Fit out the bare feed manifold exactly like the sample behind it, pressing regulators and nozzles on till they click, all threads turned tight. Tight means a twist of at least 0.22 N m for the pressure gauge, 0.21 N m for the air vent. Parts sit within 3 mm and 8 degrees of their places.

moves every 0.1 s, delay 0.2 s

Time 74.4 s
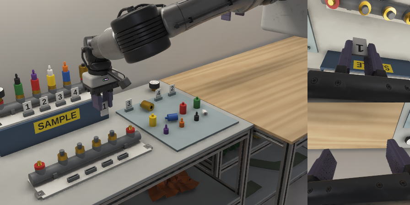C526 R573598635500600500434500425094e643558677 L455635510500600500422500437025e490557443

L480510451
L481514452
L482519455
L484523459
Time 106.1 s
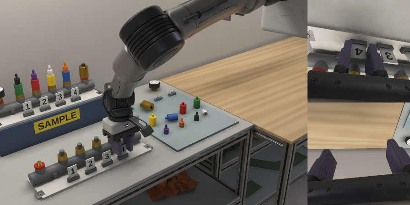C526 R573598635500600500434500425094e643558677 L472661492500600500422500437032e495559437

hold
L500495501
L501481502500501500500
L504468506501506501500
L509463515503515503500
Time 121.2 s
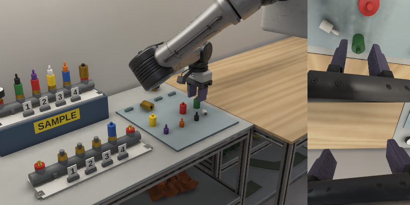C526 R573598635500600500434500425094e643558677 L534659575500600500437500577040e494601505

L499510500
L499505500
hold
hold
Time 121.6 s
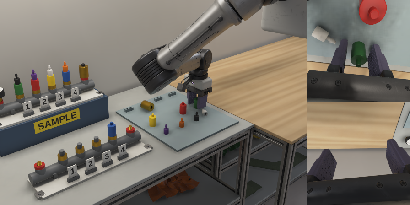C526 R573598635500600500434500425094e643558677 L534665575500600500437500577040e496603505

L501500500500500500460
hold
hold
hold
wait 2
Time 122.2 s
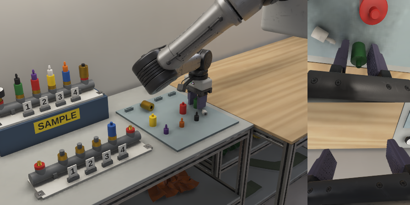C526 R573598635500600500434500425094e643558677 L534665575500600500437500577031e496603505

L499499500
L498488498
L496474496500498500500
L487464489500495500500
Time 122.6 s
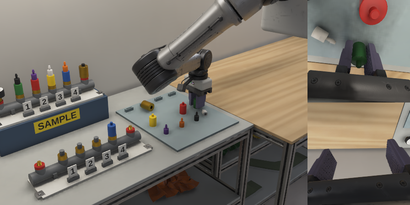C526 R573598635500600500434500425094e643558677 L534665575500600500437500577024e496603505

L478461481500491500500
L470464472500487500500
L466470467500485500500
L463476464500484500500
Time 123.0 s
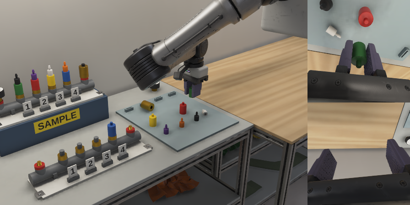C526 R573598636500600500434500425094e643558677 L529652571500600500431500573024e491597499

L462481464499483500500
L461484463499483500500
L461486463500483500500e496468454
L461488462500483500500
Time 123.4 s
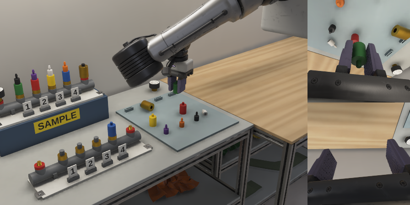C526 R573598635500600500434500425094e643558677 L512640554500600500415500552024e485587480

L460490462500483500500
L460492462500482500500
L460493462500482500500
L459494462499483500500
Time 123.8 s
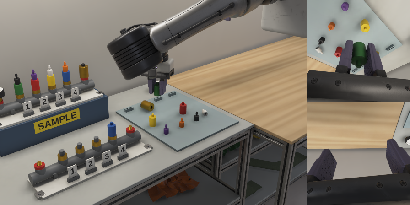C526 R573598635500600500434500425094e643558677 L496635538500600500404500529024e485574461

L459495462499483500500
L459496461500482500500
L460498461500482501500
L460499461500482501500
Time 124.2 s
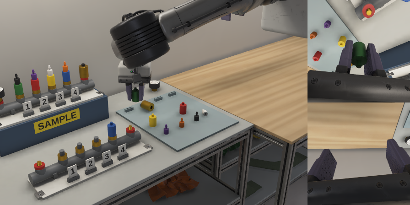C526 R573598635500600500434500425094e643558677 L479633522500600499400500504024e489562447

L459500462500482500500
L459502462500483500500
L460503462500483500500
L460505461500482501500
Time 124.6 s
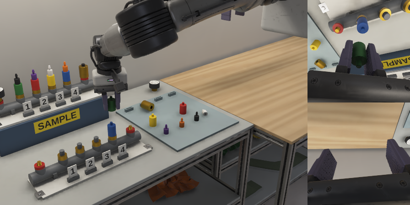C526 R573598635500600500434500425094e643558677 L461632506500600500403500478024e493554439

L460507462499482501500
L461511463499483500500
L464513466500485500500
L470516471500487500500
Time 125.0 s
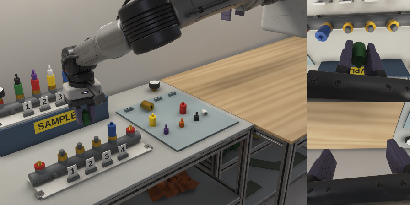C526 R573598635500600500434500425094e643558677 L445635489500600499411500454024e494551436

L476519478500490501500
L485520486499493501500
L492518493500496500500
L497511497
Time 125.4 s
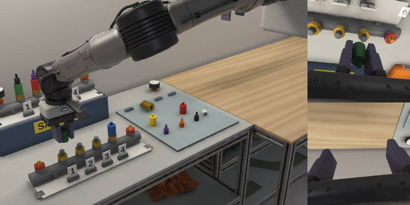C526 R573598635500600500434500425094e643558677 L433642478500600500421500439024e493555439

hold
L500500500
hold
hold
L500502500500498500500
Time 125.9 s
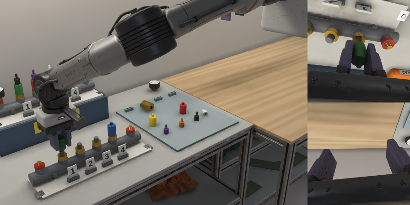C526 R573598635500600500434500425094e643558677 L431646476500600500422500437024e492558441

L500504501500496500500
L500505501500492500500
L500504500500487500500e498500502
L500503500500482500500e498499502
L499502500500480500500
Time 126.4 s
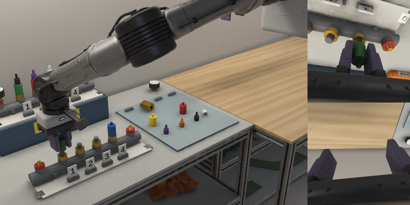C526 R573598635500600500434500425094e643558677 L431647477500600500426500432024e492559441

L500504500500482500500
L500505500500487500500
L500505500500491500500
L500506500500493500500
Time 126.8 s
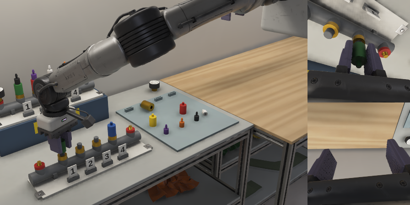C526 R573598635500600500434500425094e643558677 L431649477501600500447500415024e491559442

L500504500500496500500
L500502500
hold
hold
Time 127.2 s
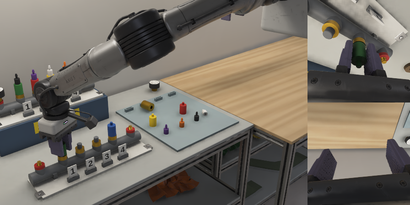C526 R573598635500600500434500425094e643558677 L431651477501600500456500410024e491561443

L502504500
L505507500499500499500
L507511501499500498500
L508515501
L510518501499501498500
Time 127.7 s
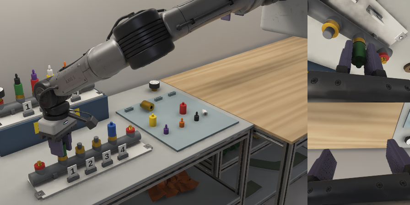C526 R573598635500600500434500425094e643558677 L431651477501600499456500410024e491561443

L511520501
L511520501499501497500
L510519501
L508514501499501498500
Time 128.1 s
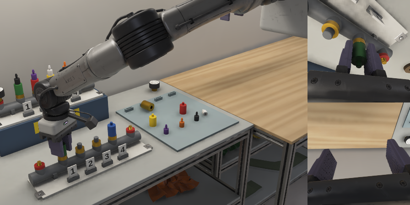C526 R572598635500600500434500425094e643558677 L431651477501600499456500410024e491561443

L505508501500500499500
L503503500500500500500
L500499500500500501500
L500498500
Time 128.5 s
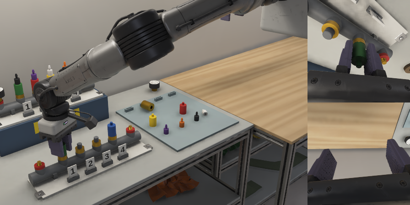C526 R573598635500600500434500425094e643558677 L431651477501600499456500410024e491561443

hold
hold
L500500500500500500500
hold
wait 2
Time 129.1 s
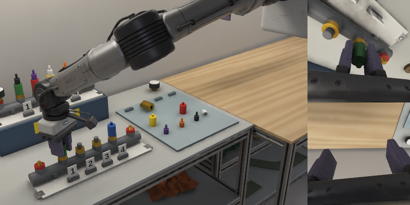C526 R573598635500600500434500425094e643558677 L431651477501600500456500410024e491561443

L500500500500500500517
hold
hold
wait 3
L500494500
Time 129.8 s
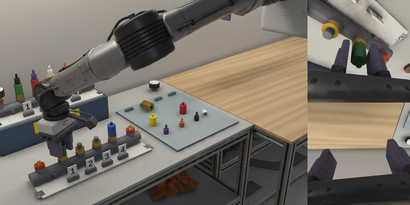C526 R573598635500600500434500425094e643558677 L431651477501600500456500410034e491561443

L500480500
L503467503500500501500
L512462512500502501500
L524466523500503500500
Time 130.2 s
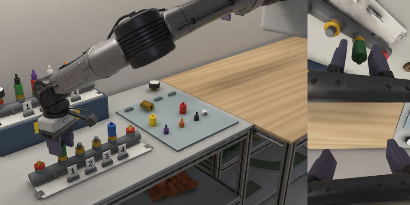C526 R573598635500600500434500425094e643558677 L431648477501600499456500410041e491559442

L532476532500504499500
L537485535500505499500
L539491537500506500500
L539494538501506500500
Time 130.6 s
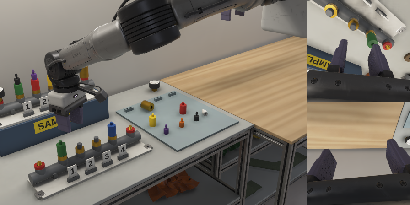C526 R573598635500600500434500425094e643558677 L440634485500600499453499412041e494551436

L539497538501505499500
L539498538500505499500
L539500538500505500500
L540502539500506500500
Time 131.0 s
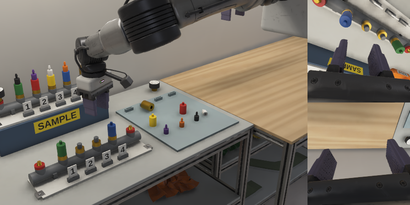C526 R573598635500600500434500425094e643558677 L456631501500600500446500416041e494551437

L539503538500506500500
L539504538500505500500e490521521
L539505538501505500500
L539506538501506499500
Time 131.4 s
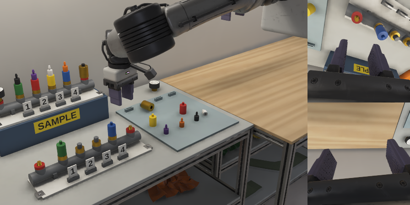C526 R573598635500600500434500425094e643558677 L473631517500600499439499421041e491558442

L539508538500506499500
L538509538500505500500
L538510537500505500500
L538512537500506500500
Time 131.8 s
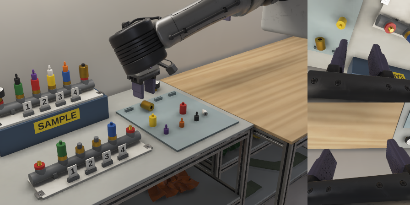C526 R573598635500600500434500425094e642558677 L489634533500600500433500426041e487569454

L538514537500506500500
L537516536500505500500e502529542
L535519533500504500500
L530521529501504500500
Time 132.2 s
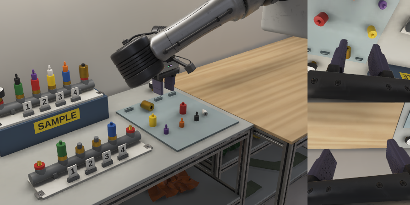C526 R573598635500600500434500425094e642558677 L505639549500600500427500431041e486584470

L524523522500504500500
L517522516
L510519509500501500500
L504514504
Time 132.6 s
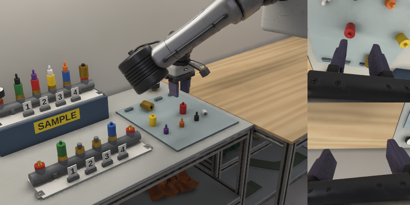C526 R573598635500600500434500425094e642558677 L518647561500600500423500436041e489594485

L501507501
hold
L500500500
hold
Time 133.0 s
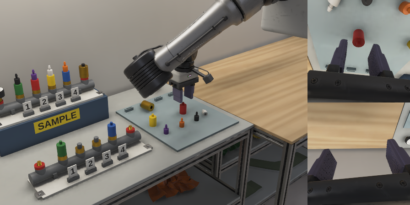C526 R573598635500600500434500425094e643558677 L521653564500600500423500436041e492598488

L500504499
L500512500
L500520500
L501523500
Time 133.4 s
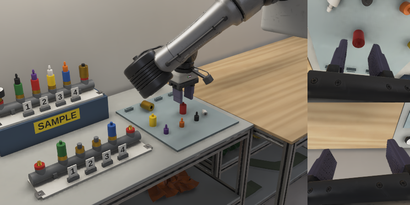C526 R573598635500600500434500425094e643558677 L521654564500600500423500436041e492598488

L500520500
L500516500
L500511500
hold
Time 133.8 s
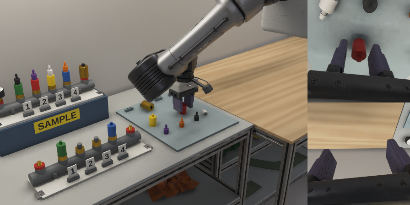C526 R573598635500600500434500425094e643558677 L521663564500600500423500436041e494601488

hold
L499500500
hold
L500500500500500500460
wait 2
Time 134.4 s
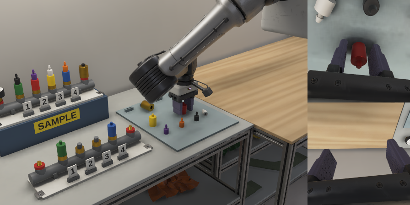C526 R573598635500600500434500425094e643558677 L521665564500600500423500436041e495602488

hold
hold
hold
L499495499
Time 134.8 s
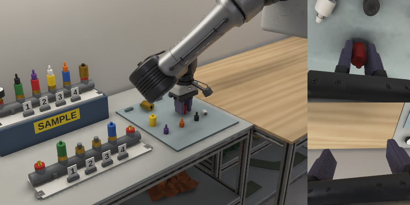C526 R573598635500600500434500425094e643558677 L521665564500600500423500436025e495602488

L496481496e491489496
L489469490
L479465480
L470468471
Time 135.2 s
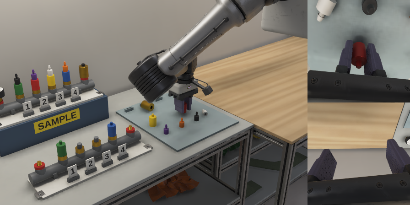C526 R573598635500600500434500425094e643558677 L521664564500600500423500437024e494600488

L466473465
L463477463
L462481463
L461483462
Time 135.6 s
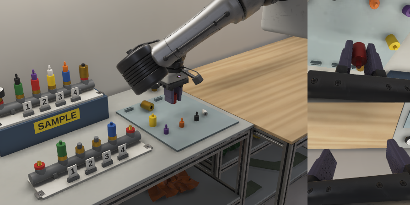C526 R573598635500600500434500425094e643558677 L509649552500600500423500436024e488589475

L462485461
L461487461
L461489461
L460491461
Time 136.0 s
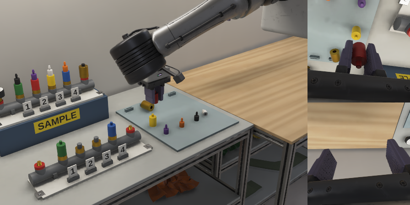C526 R573598635500600500434500425094e643558677 L493641536500600500423500436024e487574457

L460492461
L460494461
L460495460
L460497460
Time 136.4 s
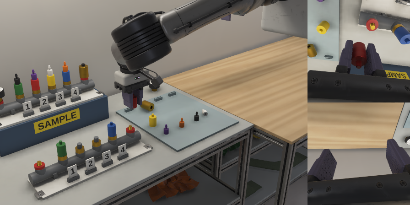C526 R573598635500600500434500425094e643558677 L476637520500600500423500437024e490562445

L460500460
L460503461
L462507462
L466511466
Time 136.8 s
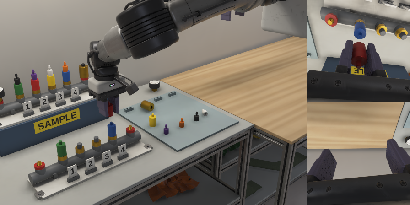C526 R573598635500600500434500425094e643558677 L460636503500600500423500437024e493553438

L472515472
L480518480
L489519489
L495515495
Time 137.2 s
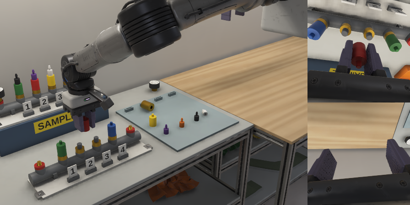C526 R573598635500600500434500425094e643558677 L445640488500600500423500436024e494553437

L499508499
hold
L500500500
hold
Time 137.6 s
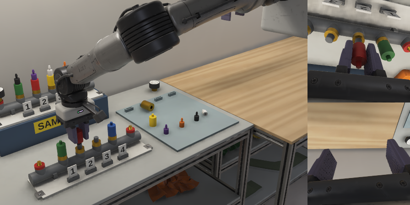C526 R573598635500600500434500425094e643558677 L442646485500600500423500436024e493556439

L500501500
L500503500500497500500
L500505500500494500500
L500505500500489500500
L500503500500484500500e498499502
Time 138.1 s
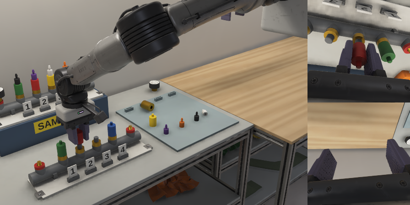C526 R573598635500600500434500425094e643558677 L442647485500600500425500434024e493556439

L500502500500481500500
L500502500500481500500
L500505500500485500500
L500506500500490500500
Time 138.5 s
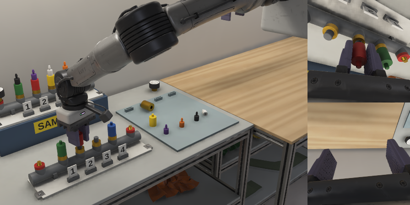C526 R573598635500600500434500425094e643558677 L442648485500600500442500419024e492557439

L500506500500492500500
L500505500500494500500
L500503500500497500500
hold
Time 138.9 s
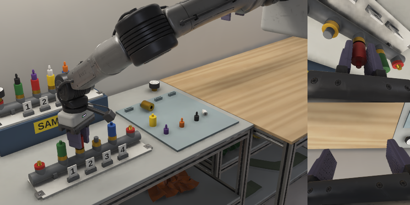C526 R573598635500600500434500425094e643558677 L442651485500600500455500411024e492558440

hold
L502503500
L504507500500500499500
L506511500499501498500
L508514500
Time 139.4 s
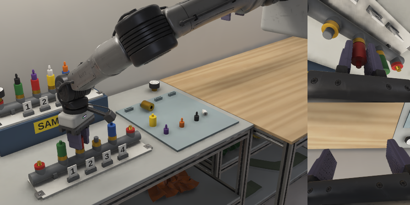C526 R573598635500600500434500425094e643558677 L442651485500600500456500410024e492558440

L509517499
L510519499499501498500
hold
L510518499
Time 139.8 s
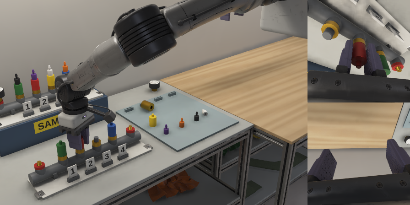C526 R572598635500600500434500425094e643558677 L442651485500600500456500410024e492559440

L508513499
L505507500500500499500
L502502500500500500500
L500499500500500500500
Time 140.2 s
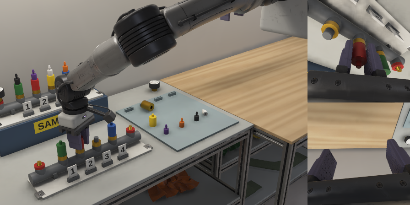C526 R572598635500600500434500425094e643558677 L442651485500600500456500410024e492559440

L500498500
hold
hold
L500500500
hold
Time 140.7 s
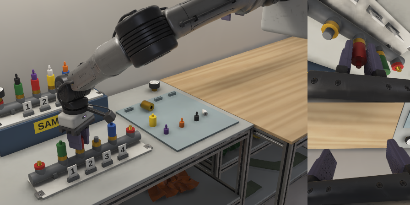C526 R573598635500600500434500425094e642558677 L442651485500600500456500410024e492559440

hold
hold
L500500500500500500513
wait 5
L500494500
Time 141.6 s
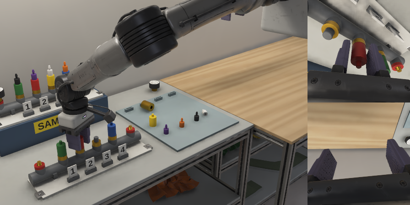C526 R573598635500600500434500425094e643558677 L442651485500600500456500410037e492559440

L500480500
L503466503
L510459511500502500500
L519462522500505500500
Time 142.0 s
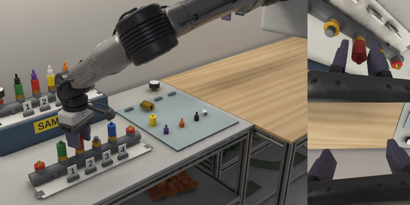C526 R573598635500600500434500425094e643558677 L442648485500600500456500410037e493557439

L529473532500507500500
L535484538500508500500
L537493540500509500500
L537498541500509499500
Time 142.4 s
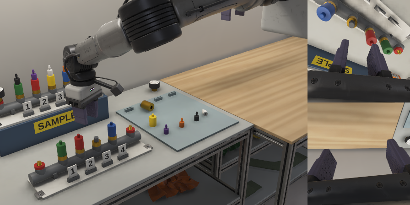C526 R573598635500600500434500425094e643558677 L449633494500600500451500413037e494550436

L537502541500509499500
L537506541501509500500
L537510540501509500500
L537513539500509499500
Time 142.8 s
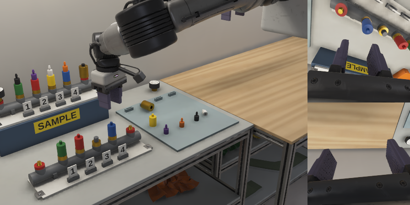C526 R573598635500600500434500425094e642558677 L465631511500600499440500420037e492555440

L536516539500509499500e490528528
L534519537500508500500e491528531
L531523534500507500500
L527526529500507500500
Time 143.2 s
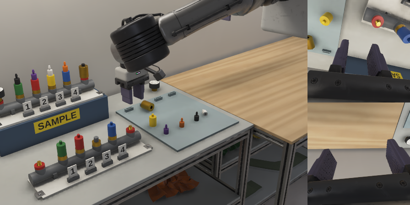C526 R573598635500600500434500425094e642558677 L480636527500600500430500429037e488566450

L520528522500505500500
L513526514500503500500
L507522507500502500500
L503515503
